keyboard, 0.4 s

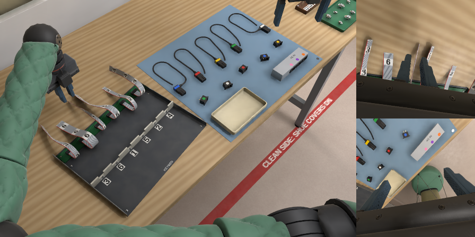R 329 579 744, 0 100 0, 99 0 16, 110. L -337 760 620, 1 100 -1, 64 0 77, 19. Camera 815, 0 82 58, 100 0 0

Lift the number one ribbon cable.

L> f32 w2
